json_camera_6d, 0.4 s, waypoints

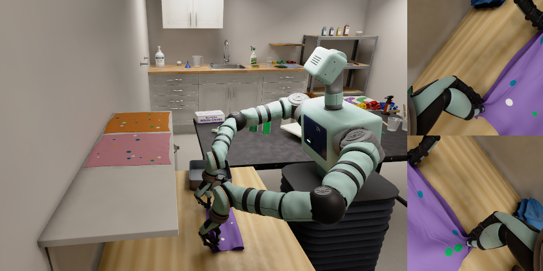R 17 286 1128, 33 84 43, -92 38 -5, 0, tips 13 35 105, 17 45 106, 2 40 106. L 37 366 938, 34 86 37, 94 -33 -11, 0, tips 12 -31 104, 19 -42 105, 2 -41 105. Base. Camera 1504, 0 -92 -38
{"right": {"position": [0.017, 0.286, 1.128], "rotation": [0.205, 0.379, -0.903, -0.922, 0.384, -0.048], "gripper": 0.000, "thumb": [0.013, 0.035, 0.105], "index": [0.017, 0.045, 0.106], "middle": [0.002, 0.040, 0.106]}, "left": {"position": [0.037, 0.366, 0.938], "rotation": [-0.024, -0.382, 0.924, 0.939, -0.326, -0.110], "gripper": 0.000, "thumb": [0.012, -0.031, 0.104], "index": [0.019, -0.042, 0.105], "middle": [0.002, -0.041, 0.105]}, "base": [0.000, 0.000, 0.000]}

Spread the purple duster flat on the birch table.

{"right": {"position": [0.016, 0.287, 1.128], "rotation": [0.203, 0.379, -0.903, -0.922, 0.385, -0.045], "gripper": 0.000, "thumb": [0.015, 0.059, 0.095], "index": [0.017, 0.028, 0.099], "middle": [0.004, 0.032, 0.101]}, "left": {"position": [0.035, 0.367, 0.938], "rotation": [-0.031, -0.380, 0.924, 0.939, -0.327, -0.103], "gripper": 0.000, "thumb": [0.015, -0.051, 0.095], "index": [0.016, -0.026, 0.098], "middle": [0.004, -0.033, 0.101]}, "base": [0.000, 0.000, 0.000]}
